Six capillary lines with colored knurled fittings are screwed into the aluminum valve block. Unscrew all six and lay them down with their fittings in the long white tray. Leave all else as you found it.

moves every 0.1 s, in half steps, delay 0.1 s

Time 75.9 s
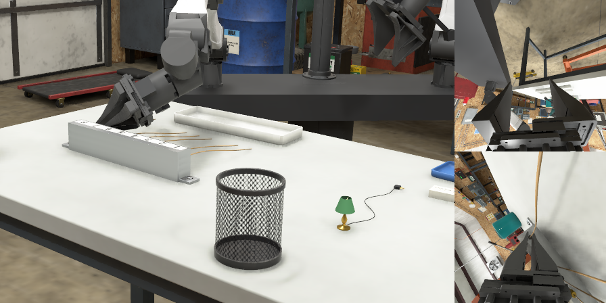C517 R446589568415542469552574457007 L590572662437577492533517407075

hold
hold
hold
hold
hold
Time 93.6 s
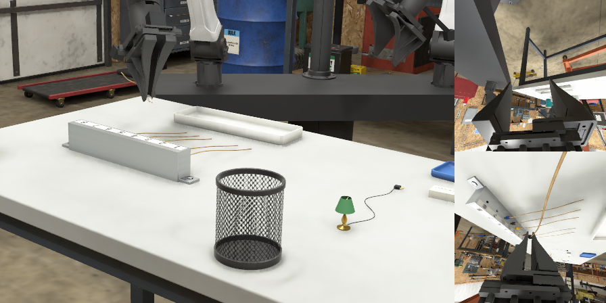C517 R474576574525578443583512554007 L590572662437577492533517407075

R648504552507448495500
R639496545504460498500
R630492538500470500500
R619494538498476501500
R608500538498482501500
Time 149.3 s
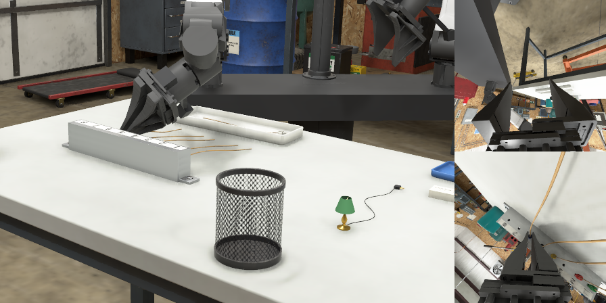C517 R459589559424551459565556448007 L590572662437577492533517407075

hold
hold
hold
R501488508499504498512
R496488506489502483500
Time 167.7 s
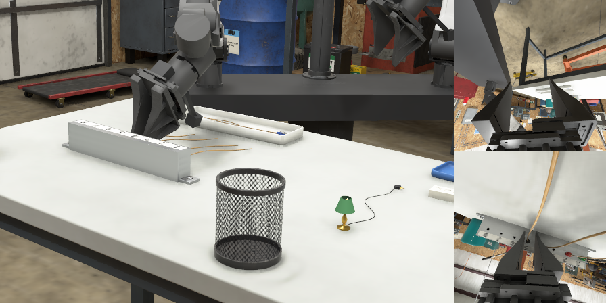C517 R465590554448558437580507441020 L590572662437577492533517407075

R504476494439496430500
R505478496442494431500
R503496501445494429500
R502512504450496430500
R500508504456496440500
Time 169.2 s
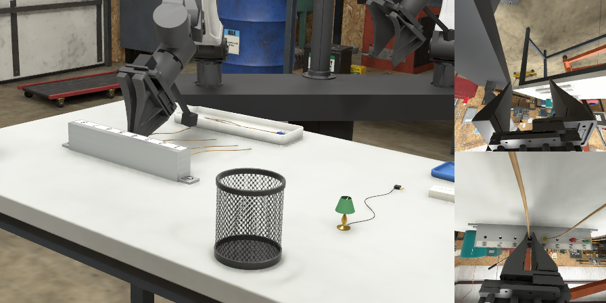C517 R464590553444557439579515441008 L590572662437577492533517407075

R503480486546506572500
R507486486526504543500
R507494491511502521500
R506510498505500507500
R504516498503500503500
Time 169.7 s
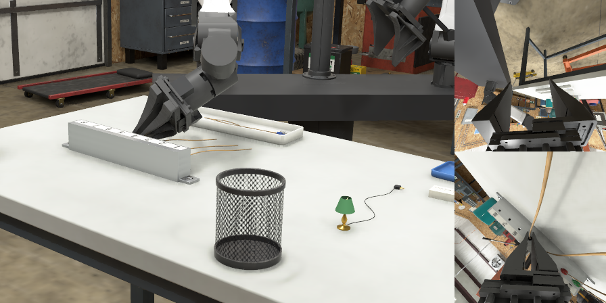C517 R464589554422545458562561451008 L590572662437577492533517407075

R505508496
hold
hold
hold
hold
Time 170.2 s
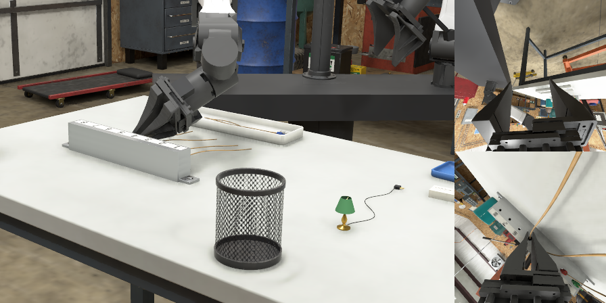C517 R464590554421545458562562452008 L590572662437577492533517407075

hold
hold
hold
hold
hold
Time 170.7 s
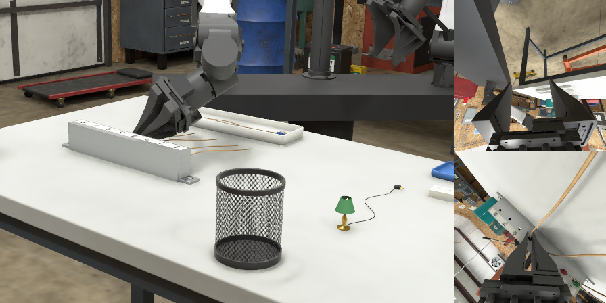C517 R464590554421545458562562452008 L590572662437577492533517407075

hold
R500502500488500487512
R502498504476500473500
R508500510464496454500
R508494510454496441500
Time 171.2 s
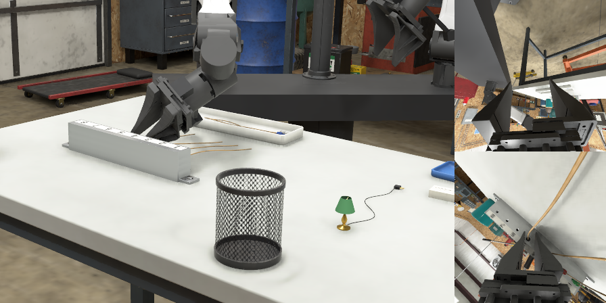C517 R464592555425549455567553448020 L590572662437577492533517407075

R504488505446496431500
R504482498441498429500
R503480497440498427500
R505480496441496429500
R503478497441496429500
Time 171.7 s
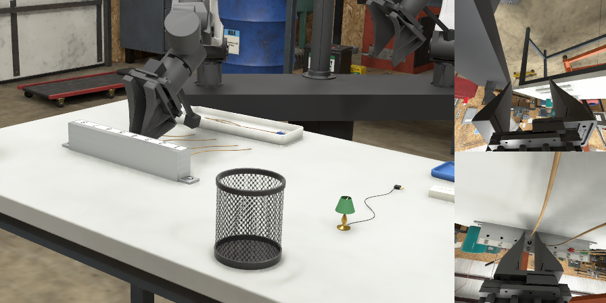C517 R465591555454558433580495441020 L590572662437577492533517407075

R502472495439496430500
R500478494441496429500
R498492496446496431500
R498494501454496441500
R496502502506502509500
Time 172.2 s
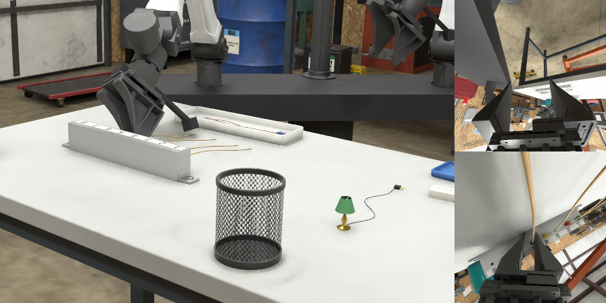C517 R466590554479547414569445453020 L590572662437577492533517407075

hold
hold
hold
hold
R498492505503500501503
R495482509500500500500
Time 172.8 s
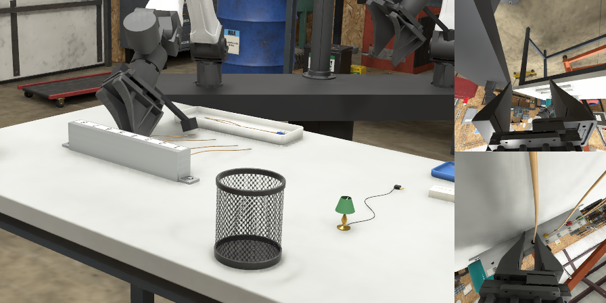C517 R465591554477548415570448451021 L590572662437577492533517407075

R493464509494498496500
R491450510487498490500
R486450512479500480500
R484460513476500473500
R486488514477500470500
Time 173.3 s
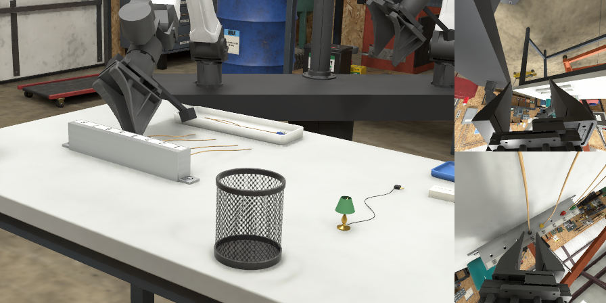C517 R464585556482543411565437457023 L590572662437577492533517407075

R491510515482498471500
R494510511484498476500
R496506506486498482500
R496510506492500486500
R499520507497500488500
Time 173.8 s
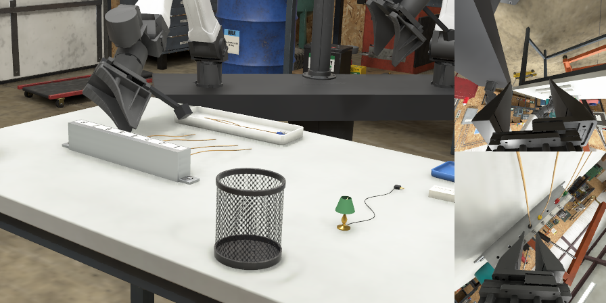C517 R462583557490533406555423467023 L590572662437577492533517407075

hold
R498522505
R498516505
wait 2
R500516504500500496500
R500516504498500496500
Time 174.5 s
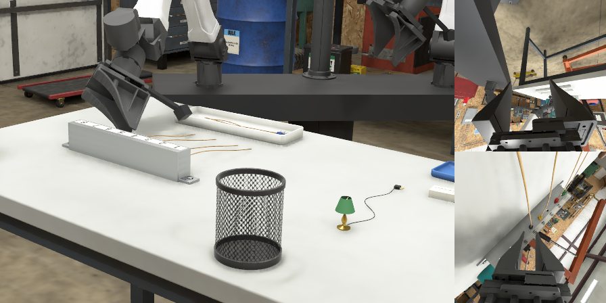C517 R462584558490534406553422467023 L590572662437577492533517407075

hold
hold
hold
R503512492499502498500
R506510483497502499500
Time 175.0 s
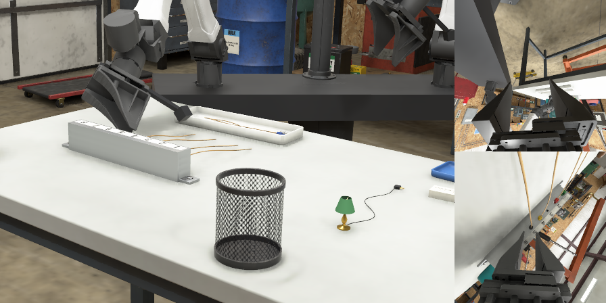C517 R463585557491532406553421468023 L590572662437577492533517407075

R507514475
R511516470496502500500
R517512472496500500500
R514508477
R508504484
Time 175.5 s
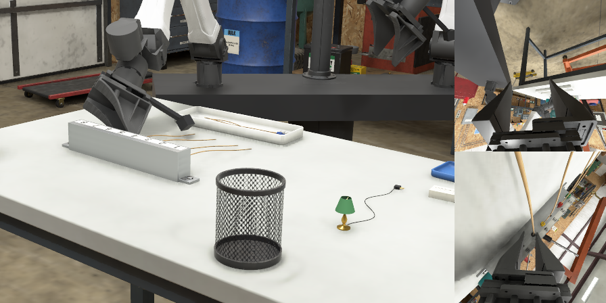C517 R465588554490532406552421468023 L590572662437577492533517407075

hold
hold
hold
R501502493497500499477
hold
hold
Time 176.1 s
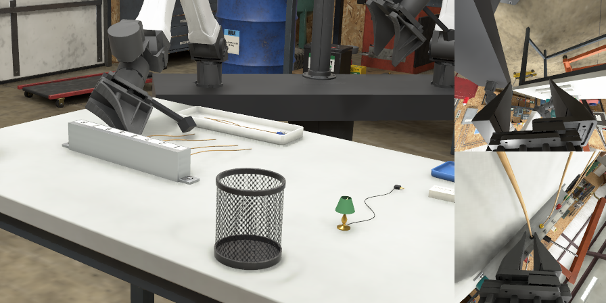C517 R465588553490530405552420469008 L590572662437577492533517407075

hold
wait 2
R497492493516504524500
R496484491534506551500
R496500495558508578500
R497516499570508593500
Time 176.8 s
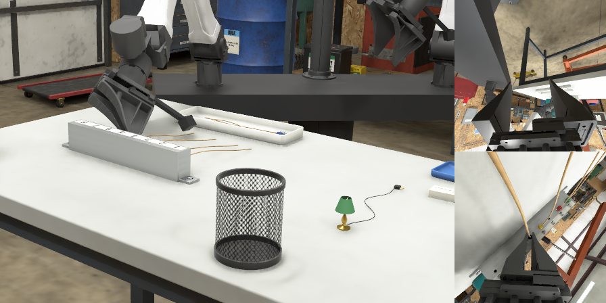C517 R465588553484540410563434459007 L590572662437577492533517407075

R499518503577508598500
R500514504581508603500
R500508506579508604500
R504500505575508601500
R505492502563506587500
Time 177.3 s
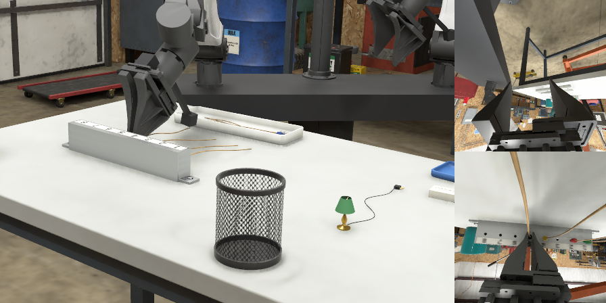C517 R464589553442555439579517441007 L590572662437577492533517407075

R507490501549506569500
R507498506532504543500
R508510510522502523500
R507510508
R507508508 L500500500
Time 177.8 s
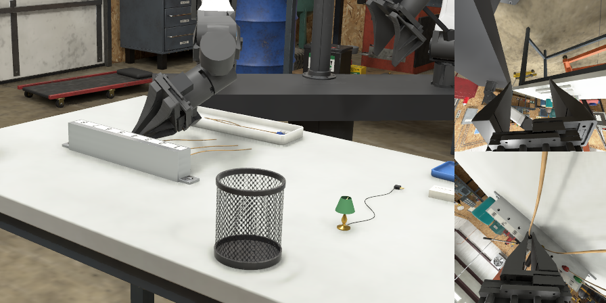C517 R464589554423545455563559450007 L590572662437577492533517407075

hold
hold
hold
hold
hold
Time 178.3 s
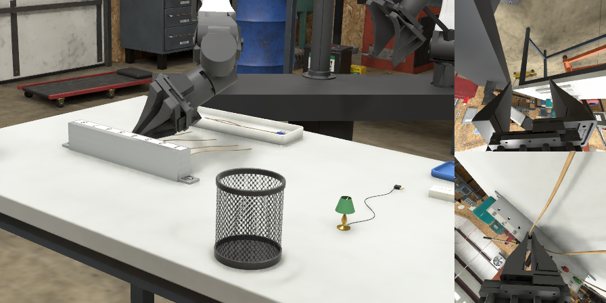C517 R464589554423545455563559450007 L590572662437577492533517407075

R504496505494500491512
R503486501479500476500
R504490505467498455500
R506492509456498440500
R500488506448496430500
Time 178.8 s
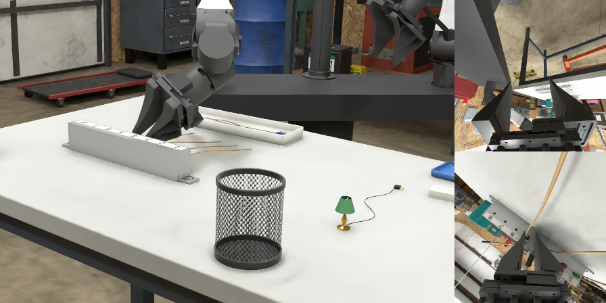C517 R465590554430551450571543445019 L590572662437577492533517407075

R500488504444496430500
R502484499441496429500
R503480497441496429500
R504474494441494429500
R502472495440494432500
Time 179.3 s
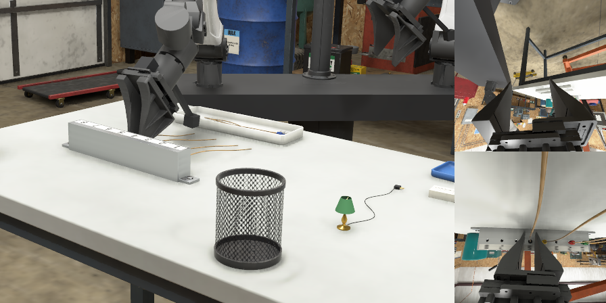C517 R465590554461556427579480442019 L590572662437577492533517407075

R502490499444496430500
R502508504448496430500
R501506508456496440500
R499498503467496455500
R498488496486500486500
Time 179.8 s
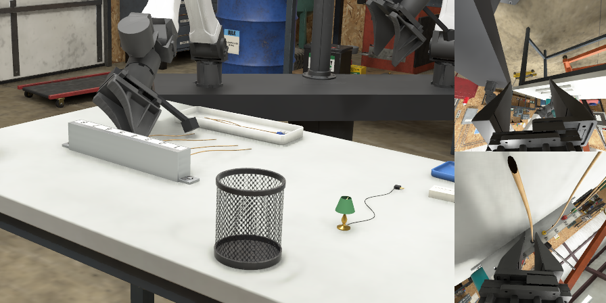C517 R466589554487537408558428463019 L590572662437577492533517407075

R496486491509502518480
R491508493541506554500
R491522495568508583500
R492524497582510603500
R493520499586510612500
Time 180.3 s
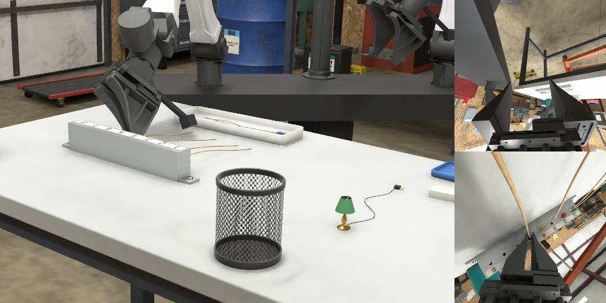C517 R465589553474550417573454450007 L590572662437577492533517407075

R494510496584510613500
R494500491578508609500
R497490488563508591500
R504482483544506571500
R505486485524504544500
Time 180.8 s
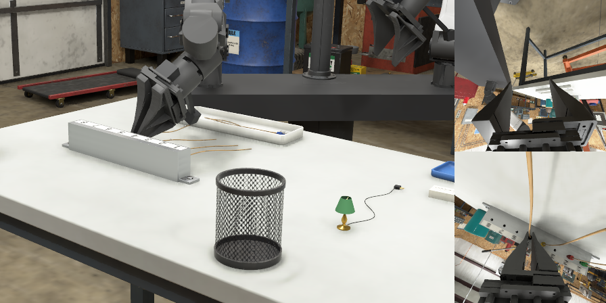C517 R464588553428550452569547446007 L590572662437577492533517407075

R506494489511502521500
R506508493503500507500
R503514497501500502500
R502510495
hold
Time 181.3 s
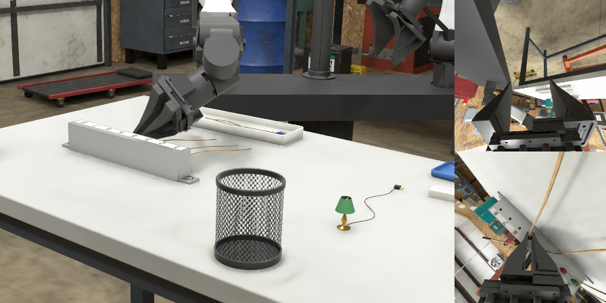C517 R464589554421546458562562452007 L590572662437577492533517407075

hold
hold
hold
hold
hold
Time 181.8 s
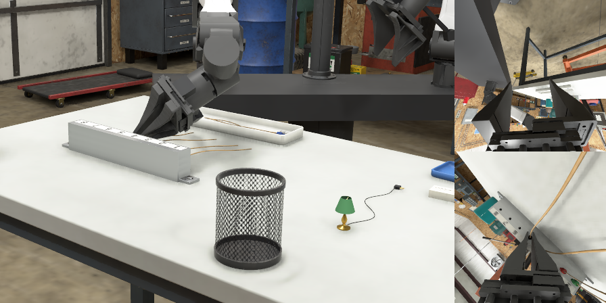C517 R464589554421546458562562452007 L590572662437577492533517407075

hold
hold
hold
hold
R502502499487500488512
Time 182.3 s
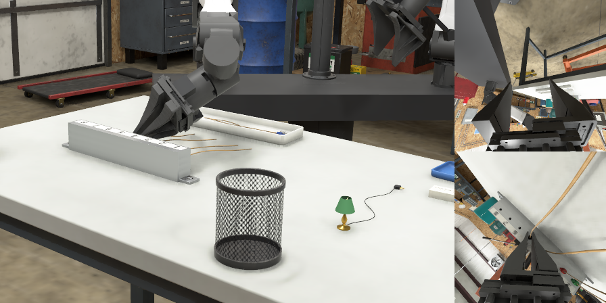C517 R464589554421546458562562452007 L590572662437577492533517407075

R502500504474500472500
R505502513463498452500
R503496512454496439500
R503492507446496431500
R503486501441496429500
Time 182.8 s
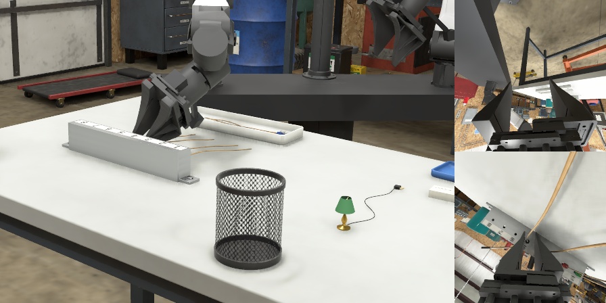C517 R465593556435556448575534443019 L590572662437577492533517407075

R504484498441498429500
R503482497441496429500
R503480497441496429500
R503474497441496429500
R502486495443496428500
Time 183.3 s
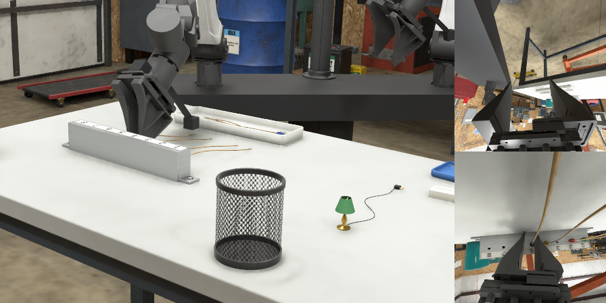C517 R465591555467555423577469445019 L590572662437577492533517407075

R501500497445496429500
R502500499454496441500
R503498497465496456500
R497482493482500483500
R494468485501502513480
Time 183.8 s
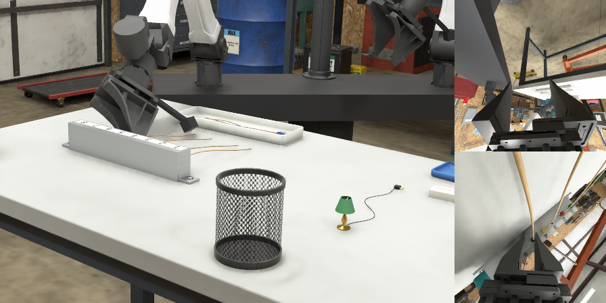C517 R466589554489535407556425465019 L590572662437577492533517407075

R488474487527506545500
R488482492551508572500
R491498493564510589500
R492512497571510594500
R492512497571508594500
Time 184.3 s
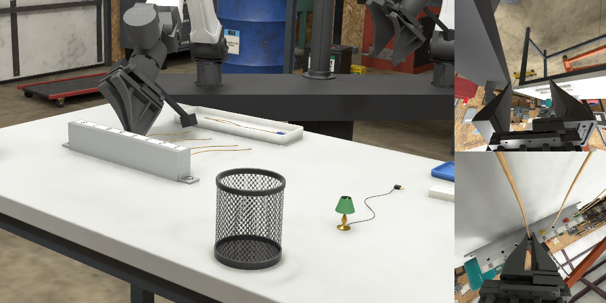C517 R466589553470553421577464447008 L590572662437577492533517407075

R494506496570508593500
R495496493565508592500
R497488488560508590500
R500478485544506571500
R500478485522504545512
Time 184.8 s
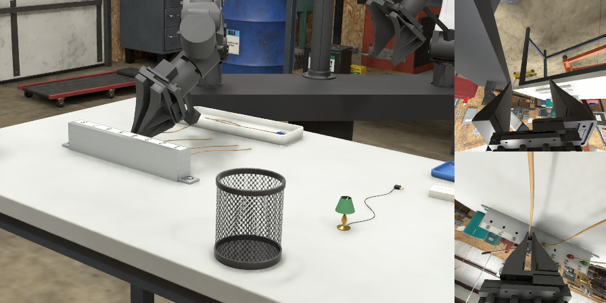C517 R464589554429551452570546446008 L590572662437577492533517407075

R504482490498500512500
R502484495480500482500
R504486500464498459500
R503496512455496443500
R498496512450496434500
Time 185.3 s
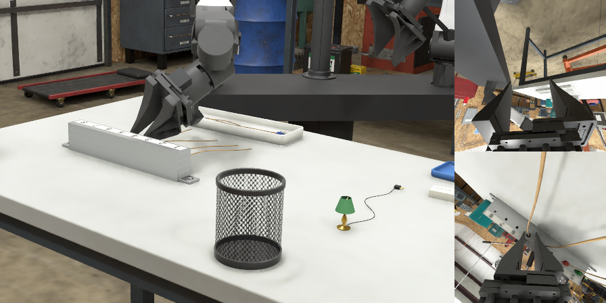C517 R465589554431552450572543445020 L590572662437577492533517407075

R498488505444496430500
R500484500441496429500
R504480498441496429500
R503476497441494429500
R502472495439494430500
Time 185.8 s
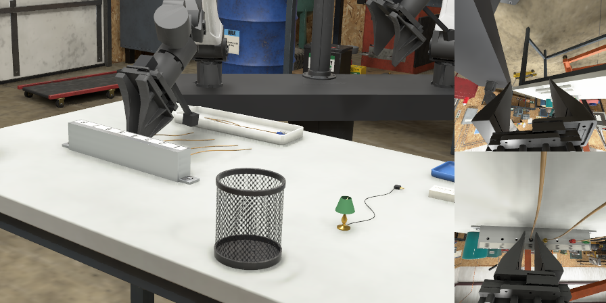C517 R465590555461556427579481442020 L590572662437577492533517407075

R501486497444496430500
R501504502448496430500
R500504506456496440500
R498496501465498456500
R498484494484500487500
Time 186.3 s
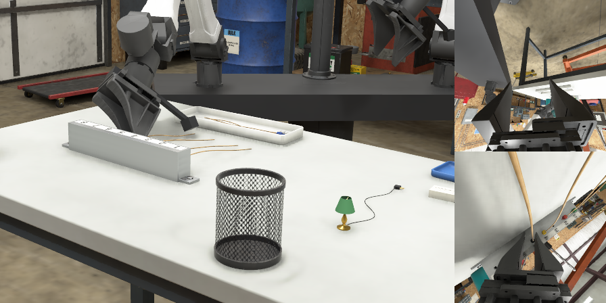C517 R465589554487538408558428462020 L590572662437577492533517407075

R496480491508502519480
R493506492541506553500
R493520494565506581500
R495522498582508603500
R495518498586510612500
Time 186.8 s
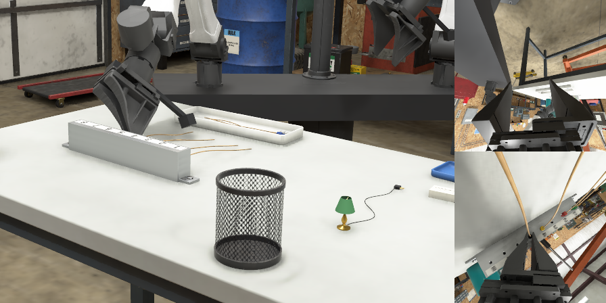C517 R465588553474549417573454450007 L590572662437577492533517407075

R495510498584510613500
R496500495578508609500
R498488490564508593500
R502482488546506572500
R505488491526504543500
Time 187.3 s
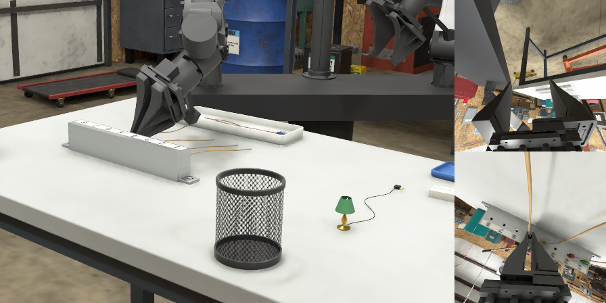C517 R464588553428550451570546445007 L590572662437577492533517407075

R507498495513502521500
R504508500506500509500
R502512504504500505500
R503508501
hold
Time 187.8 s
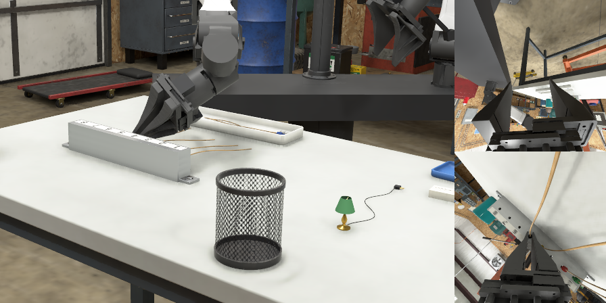C517 R464589554422545457563561451007 L590572662437577492533517407075

hold
hold
hold
hold
hold
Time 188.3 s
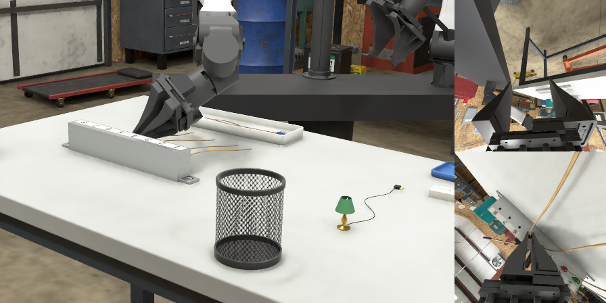C517 R464589554422545457562561451007 L590572662437577492533517407075

hold
hold
hold
hold
R499498503491500489513
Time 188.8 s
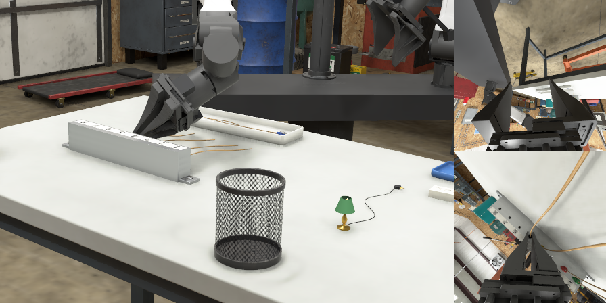C517 R464589554422545457562561451007 L590572662437577492533517407075

R497492503479500474500
R504494509464498454500
R500494511454498441500
R499488507444498432500
R501484502441498429500
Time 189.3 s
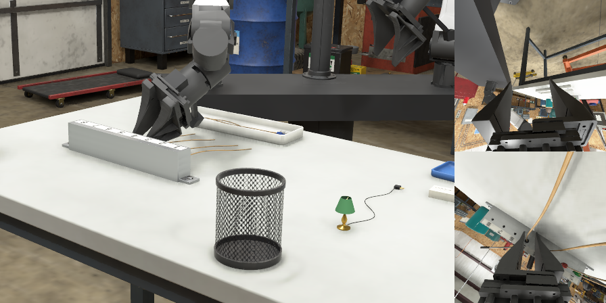C517 R465592556435556448575534444020 L590572662437577492533517407075

R504480498438496428500
R506482498441496429500
R505478496441496429500
R504474494439496430500
R503484497441496429500
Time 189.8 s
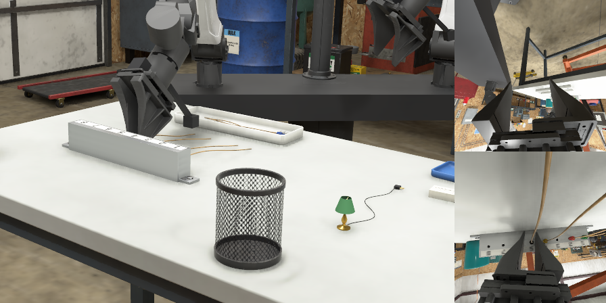C517 R465591555467555423577468445020 L590572662437577492533517407075

R502498499446496431500
R501498502454496441500
R503498501465496456500
R498484494485498484500
R495478489505502513479
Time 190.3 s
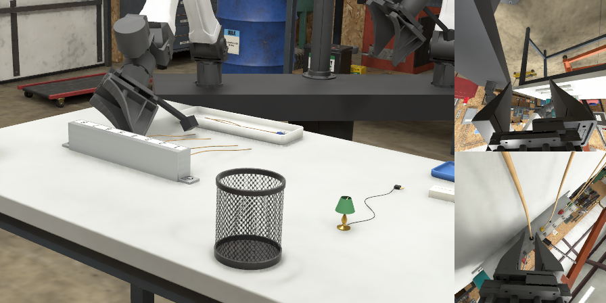C517 R466587554489534406556424466020 L590572662437577492533517407075

R491482489529506544500
R492484490550508570500
R493500494565508586500
R495514498572508594500
R493514499572506594500
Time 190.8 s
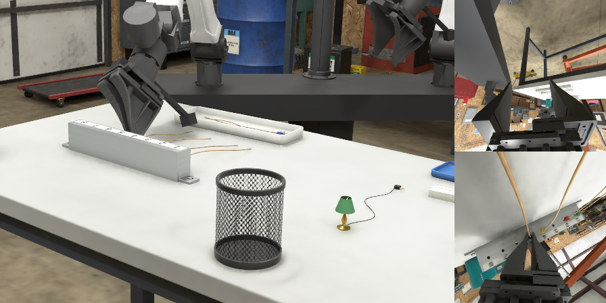C517 R465588553469552421576464447008 L590572662437577492533517407075

R495508498571506594500
R494500496568508593500
R496488491563508591500
R497484488546506572500
R499480487525504546512
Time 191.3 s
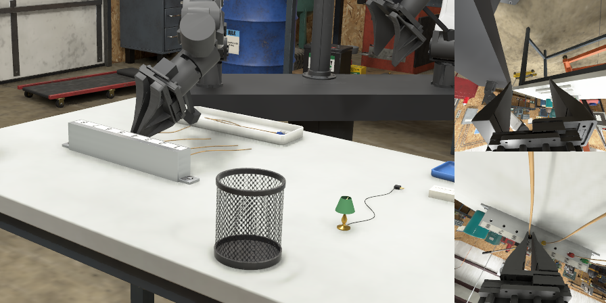C517 R464588553430551451571545445007 L590572662437577492533517407075

R503486492503502512500
R502488499482500483500
R503494503466498460500
R502498510457496442500
R501490508448496435500
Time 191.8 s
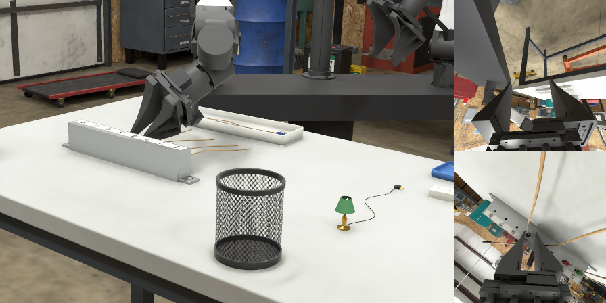C517 R465590554431552450572543445019 L590572662437577492533517407075

R500486504444496430500
R503484501441496429500
R504484498441494429500
R503480497441494429500
R500478496442494431500
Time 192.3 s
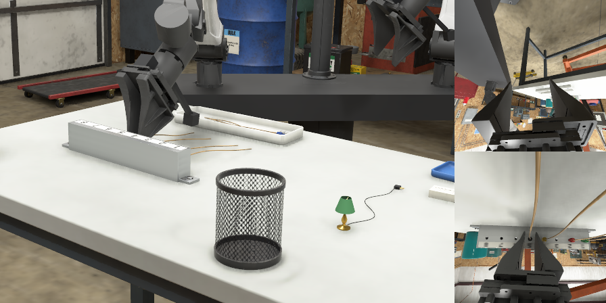C517 R465590554461556427579480443019 L590572662437577492533517407075

R499490498444496430500
R499506503448496430500
R498504505456496440500
R497498503467498455500
R498488494486500486500
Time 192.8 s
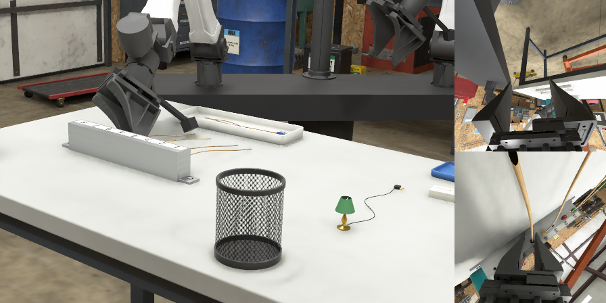C517 R465589554488537408558428463019 L590572662437577492533517407075

R498486490509502518480
R495508493541506554500
R498520494568508583500
R497522499582508603500
R498516501585508610500
